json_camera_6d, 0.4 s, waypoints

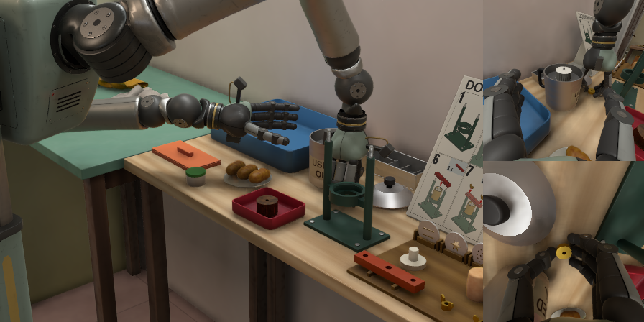R 220 71 1684, -2 94 33, -53 27 -80, 22, tips 0 -20 145, 23 15 146, 0 20 147, -23 15 147. L 100 -72 1771, 98 17 -13, -19 39 -90, 126, tips 0 76 144, 23 -74 146, 0 -74 147, -23 -75 146. Base. Camera 1584, -2 -92 -38
{"right": {"position": [0.220, 0.071, 1.684], "rotation": [0.848, 0.192, -0.494, -0.529, 0.271, -0.804], "gripper": 0.022, "thumb": [0.000, -0.020, 0.145], "index": [0.023, 0.015, 0.146], "middle": [0.000, 0.020, 0.147], "ring": [-0.023, 0.015, 0.147]}, "left": {"position": [0.100, -0.072, 1.771], "rotation": [0.105, -0.905, -0.412, -0.186, 0.389, -0.902], "gripper": 0.126, "thumb": [0.000, 0.076, 0.144], "index": [0.023, -0.074, 0.146], "middle": [0.000, -0.074, 0.147], "ring": [-0.023, -0.075, 0.146]}, "base": [0.000, 0.000, 0.000]}

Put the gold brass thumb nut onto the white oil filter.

{"right": {"position": [0.219, 0.066, 1.681], "rotation": [0.848, 0.193, -0.493, -0.529, 0.266, -0.806], "gripper": 0.004, "thumb": [0.000, -0.006, 0.140], "index": [0.023, 0.010, 0.145], "middle": [0.000, 0.011, 0.145], "ring": [-0.023, 0.010, 0.144]}, "left": {"position": [0.105, -0.070, 1.771], "rotation": [0.106, -0.905, -0.412, -0.186, 0.389, -0.902], "gripper": 0.126, "thumb": [0.000, 0.072, 0.145], "index": [0.023, -0.071, 0.146], "middle": [0.000, -0.071, 0.148], "ring": [-0.023, -0.072, 0.147]}, "base": [0.000, 0.000, 0.000]}
